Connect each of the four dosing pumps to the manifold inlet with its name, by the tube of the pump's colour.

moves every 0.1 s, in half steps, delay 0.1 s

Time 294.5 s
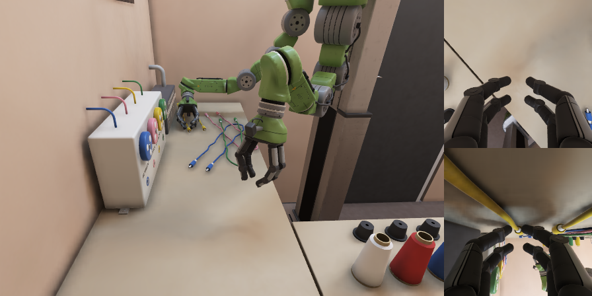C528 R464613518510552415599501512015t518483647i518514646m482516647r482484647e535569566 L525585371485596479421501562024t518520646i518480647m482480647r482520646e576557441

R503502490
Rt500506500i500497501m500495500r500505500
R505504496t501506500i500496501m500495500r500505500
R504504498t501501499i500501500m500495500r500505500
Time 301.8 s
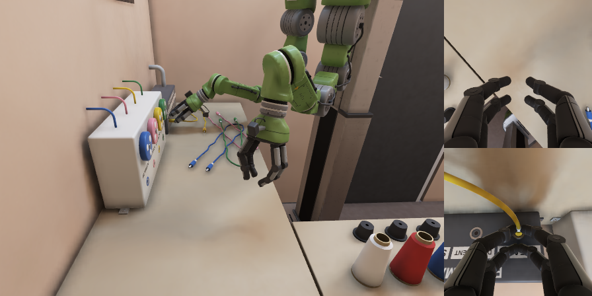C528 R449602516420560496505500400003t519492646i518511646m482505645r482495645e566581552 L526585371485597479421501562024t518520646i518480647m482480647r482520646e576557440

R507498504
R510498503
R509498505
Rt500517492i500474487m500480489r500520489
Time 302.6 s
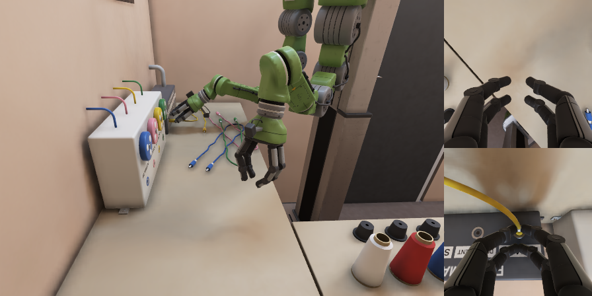C528 R450602516418558497504500400003t518493646i518512647m482505645r482495645e569581553 L525585371485597479421501562024t518520646i518480647m482480647r482520646e576557441

R500500500t500492499i500502498m500509500r500491500
R502500501t500488500i500508499m500515501r500485501
R503496502t500488500i500511500
R503490502t500492501i500509501m500509502
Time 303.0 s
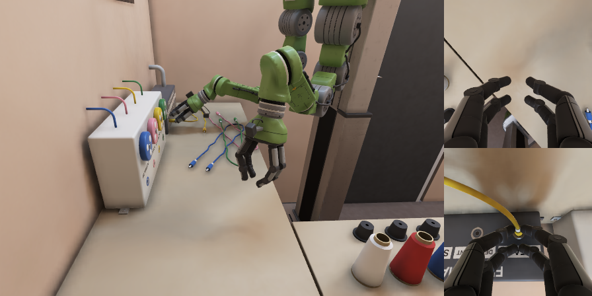C528 R450602516418558497504500400010t518486646i518513645m482511645r482489645e568581553 L525585371485597479421501562024t518520646i518480647m482480647r482520646e576557441

R506478501499498497500t500498501i500504501
R509462501501498491500t500501500i500500501
R519456504502492489500
R533460507500482493500i500499500
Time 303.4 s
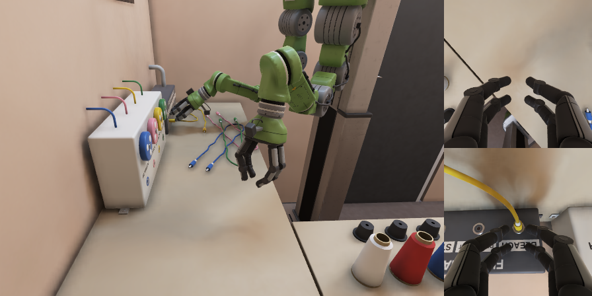C528 R451598516420560496505500400025t518480647i518521647m482520647r482480646e568580553 L525585371485597479421501562024t518520646i518480647m482480647r482520646e576557441

R542476511499472497500
R542488511499466502500
R536496509500464504500
R528498507500464504500
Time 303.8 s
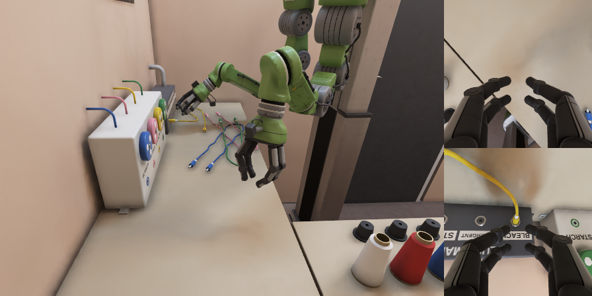C528 R459593516424562482523500403023t518480646i518520647m482520647r482480646e573581557 L525585371485597479421501562024t518520646i518480647m482480647r482520646e576557441

R522500506498462503500
R520500505499462502500
R519500507499464502500
R519498507498464503500e497506505
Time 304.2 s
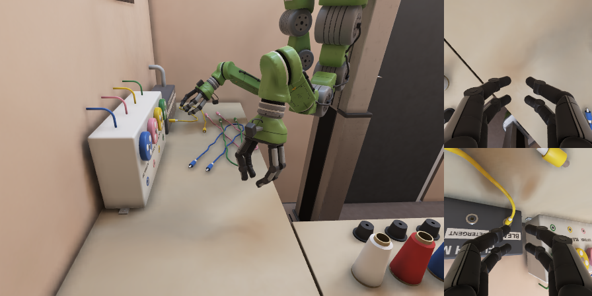C528 R464592517429560463546500411023t518480646i518520647m482520647r482480646e578581560 L525585371485597479421501562024t518520646i518480647m482480647r482520646e576557440

R518500506496462502500e490506506
R516498505497462501500e482500503
R516498505499464502500e479496504
R518498506499464502500e476496505
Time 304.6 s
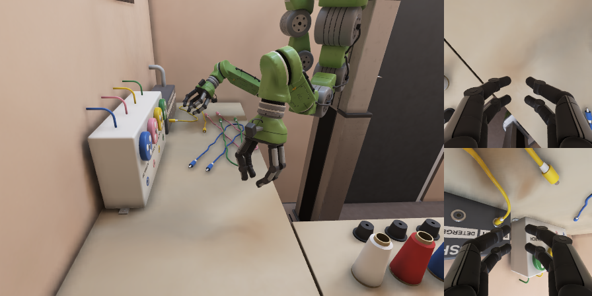C528 R468592517443558442571500430023t518480646i518520647m482520647r482480646e576582561 L525585371485597479421501562024t518520646i518480647m482480647r482520646e576557440

R518502506497462501500e471496506
R518502506497462501500e468494507
R520504505497464501500e468494507
R522508506497464501500e467494509
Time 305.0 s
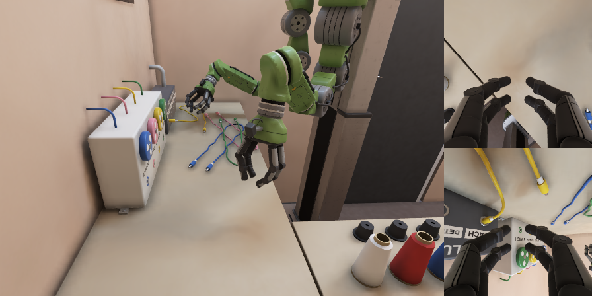C528 R472593518458557430586500449023t518480646i518520647m482520647r482480646e571581562 L525585371485597479421501562024t518520646i518480647m482480647r482520646e576557440

R522512506496462500500e467494509
R524518507496462500500e467494509
R526522508497464501500e470494508
R528528507496466500500e474494506
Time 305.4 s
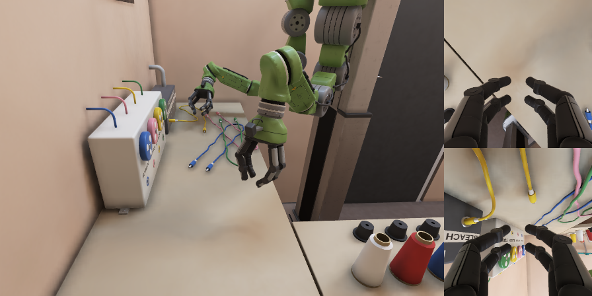C528 R477595518478555419597500474023t518480646i518520647m482520647r482480646e564580564 L525585371485597479421501562024t518520646i518480647m482480647r482520646e576557440

R528528507496470500500e476496505
R524524507497474501500
R516516505497482501500
R508506502
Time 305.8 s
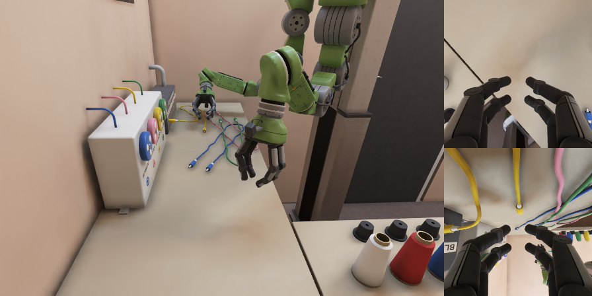C528 R483601520500552414600500500023t518480646i518520647m482520647r482480646e560579565 L525585371485597479421501562024t518520646i518480647m482480647r482520646e576557440

hold
hold
hold
R500514496503500499500t500501500i500499500m500499500r500501500
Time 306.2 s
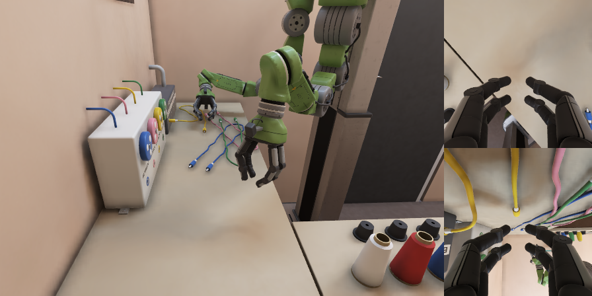C528 R484602520503551414600500503023t518480646i518520647m482520647r482480646e559579565 L525585371485597479421501562024t518520646i518480647m482480647r482520646e576557440

R498530492t500506498i500491497m500491497r500508497
R498538492t500502500i500498500m500498500r500501500
R500538496t500503499i500495498m500495498r500505499
R501532498t500510496i500485494m500485494r500514495
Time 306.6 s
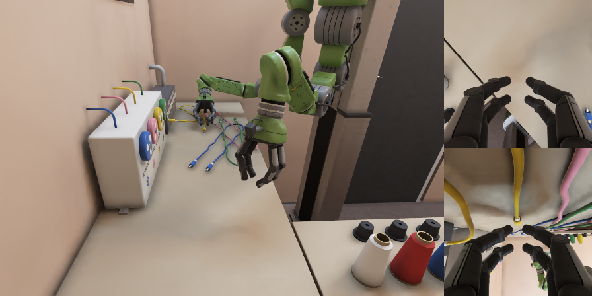C528 R484609518503552415600500503016t518484646i518515646m482515646r482484645e559579565 L525585371485597479421501562024t518520646i518480647m482480647r482520646e576557440

R502522501t500500501i500499500m500499500r500500501
R503512502t500506498i500490497m500490497r500509497
Rt500494503i500509504m500509504r500493504
R502500501i500509503
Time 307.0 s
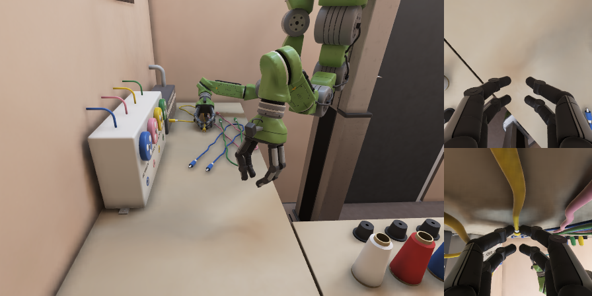C528 R484613518503552415600500503005t518488645i518509644m482508643r482490644e559580564 L525585371485597479421501562024t518520646i518480647m482480647r482520646e576557440

Rt500494503i500511504r500493503
Ri500509503
Rt500501501i500502502m500498501r500503500
R501502498t500506500i500496501m500496501r500505500
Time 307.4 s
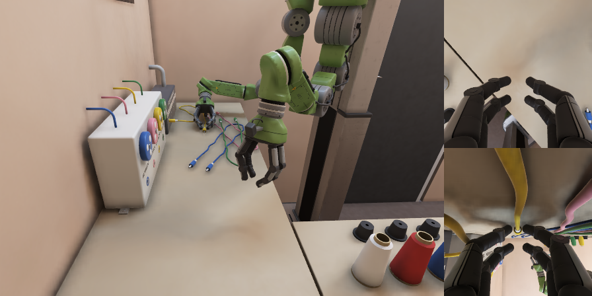C528 R484613518503552415600500503016t518483647i518516646m482516646r482484647e559580564 L525585371485597479421501562024t518520646i518480647m482480647r482520646e576557440

R502502497t500507499m500495500
R502502497t500507500i500494500m500494500r500505500
R502504497t500506500i500493500m500494500r500505500
Rt500505500m500494500r500505500
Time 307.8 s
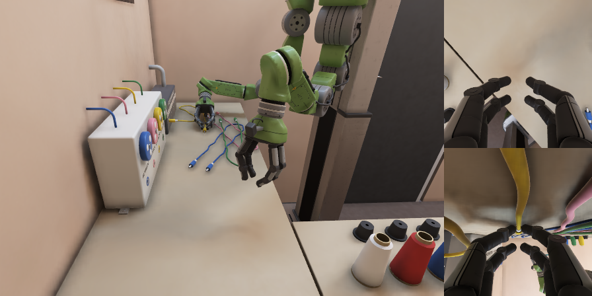C528 R484613518503552415600500503006t518490647i518513647m482510647r482490647e559580564 L525585371485597479421501562024t518520646i518480647m482480647r482520646e576557440

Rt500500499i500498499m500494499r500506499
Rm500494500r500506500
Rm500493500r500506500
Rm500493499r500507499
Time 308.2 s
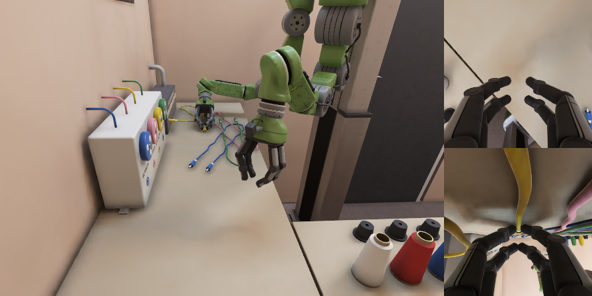C528 R484613517503552415600500503006t518490647i518513647m482507648r482493647e559580564 L525585371485597479421501562024t518520646i518480647m482480647r482520646e576557440

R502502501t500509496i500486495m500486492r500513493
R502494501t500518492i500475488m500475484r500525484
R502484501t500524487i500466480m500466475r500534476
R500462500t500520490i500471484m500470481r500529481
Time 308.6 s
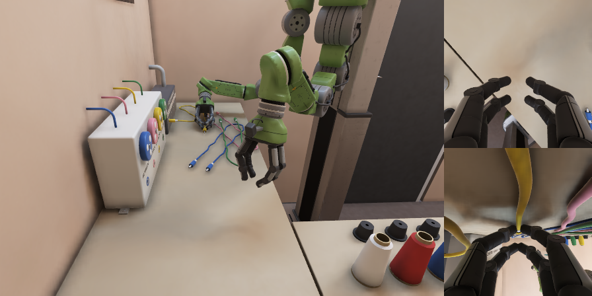C528 R484612517503552415600500503003t518492646i518511647m482505648r482494648e559580564 L525585371485597479421501562024t518520646i518480647m482480647r482520646e576557440

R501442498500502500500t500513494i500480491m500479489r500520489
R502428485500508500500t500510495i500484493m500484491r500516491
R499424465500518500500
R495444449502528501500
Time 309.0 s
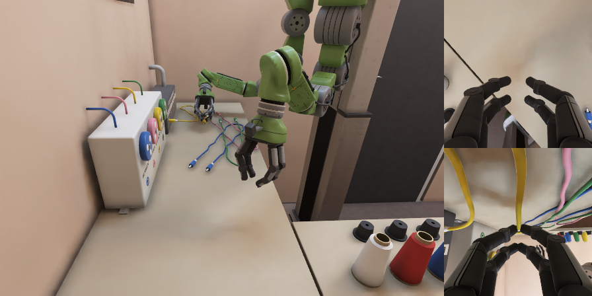C528 R483599515499553415600500498003t518493646i518511647m482505647r482494647e559579564 L525585371485597479421501562024t518520646i518480647m482480647r482520646e576557440

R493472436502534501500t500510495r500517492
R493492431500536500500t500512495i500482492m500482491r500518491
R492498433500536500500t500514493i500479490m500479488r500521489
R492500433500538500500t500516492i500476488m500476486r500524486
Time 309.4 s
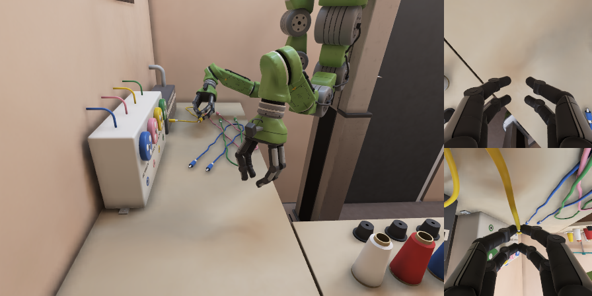C528 R481594501478554419597500474003t518492646i518511647m482505647r482494647e567581560 L525585371485597479421501562024t518520646i518480647m482480647r482520646e576557440

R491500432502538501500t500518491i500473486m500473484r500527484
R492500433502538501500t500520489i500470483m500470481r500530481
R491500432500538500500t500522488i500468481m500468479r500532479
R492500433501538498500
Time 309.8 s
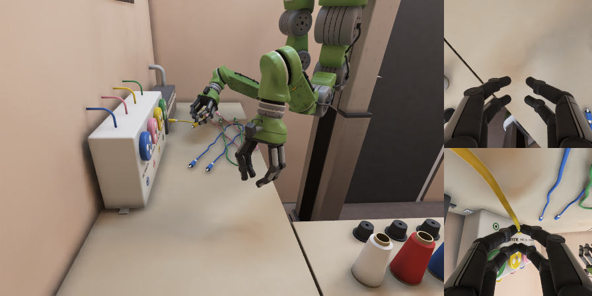C528 R478594486457555429586500448002t518493646i518511647m482505647r482495647e573582558 L525585371485597479421501562024t518520646i518480647m482480647r482520646e576557440

R491500432501538498500
R492500430502538501500
R492500430502538501500
R492500430501538498500
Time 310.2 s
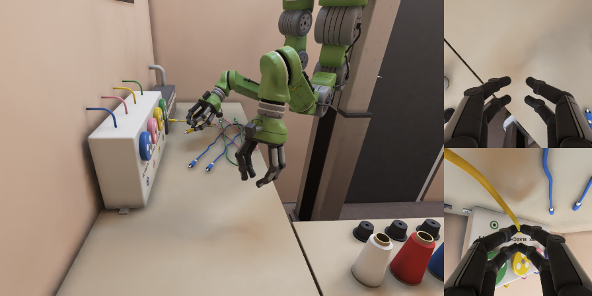C528 R475594472439556444568500427001t518493646i518511646m482505647r482495647e572581553 L525585371485597479421501562024t518520646i518480647m482480647r482520646e576557440

R492500430501538498500
R492500433501538498500
R491500435501538498500
R487504439500538500500
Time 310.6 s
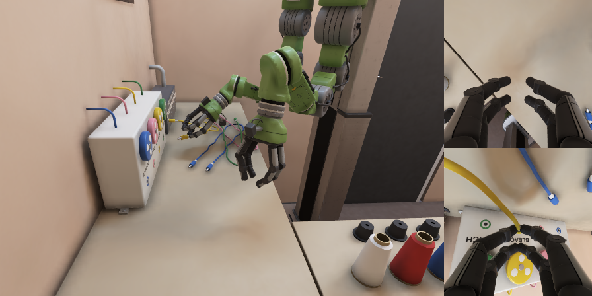C528 R472595457427558463545500411001t518493646i518511646m482505647r482495647e567578540 L525585371485597479421501562024t518520646i518480647m482480647r482520646e576557441

R484510444500538500500
R477522459499536497500
R471528474498534499500
R472530488500528500500
